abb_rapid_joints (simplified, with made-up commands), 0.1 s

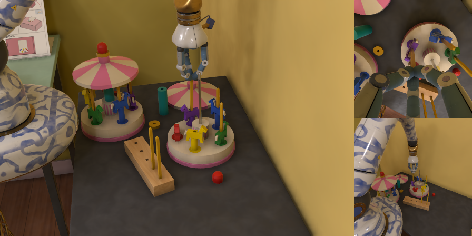R joints 4 36 22 95 -17 52 105, 542 106 200, 0 0 -100, 18 -98 0, 0, tips 0 -6 147, 7 4 147, -6 4 147. Torso joints 570. Base. Camera 339 -945 759, 12 83 -55, 98 -18 -4
MoveAbsJ [3.8,35.9,22.3,95.3,-16.6,51.8,104.6], v10, fine, tool0;
g_MoveTo 0.0;
Set_thumb [0.0,-5.8,147.1];
Set_index [6.9,4.4,147.2];
Set_middle [-6.4,4.1,146.9];
Set_torso [570.2];
Set_base [0.0,0.0,0.0];

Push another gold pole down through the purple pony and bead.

MoveAbsJ [3.4,37.1,22.0,95.2,-16.8,51.3,104.8], v50, fine, tool0;
g_MoveTo 0.2;
Set_thumb [0.0,-0.7,144.6];
Set_index [1.7,0.8,144.4];
Set_middle [-1.5,0.9,144.3];
Set_base [-0.1,0.0,0.0];
